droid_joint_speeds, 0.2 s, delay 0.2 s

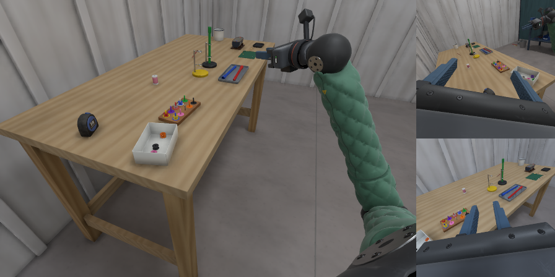R joints 14 48 25 136 -135 76 14, 643 -516 260, 97 0 -23, 2 -99 11, 31. L joints 50 33 -15 102 -74 66 -55, 818 182 308, 24 -97 -7, -90 -19 -40, 110. Torso joints 534. Camera 136 -43 456, 69 -38 -62, -48 -88 0

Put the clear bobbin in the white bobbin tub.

[0.59, -0.12, -0.85, -0.19, -0.41, 0.65, 0.52, 0.72, -0.01, 0.00, 0.00, 0.01, 0.00, 0.00, -0.01, 0.00, 0.009]
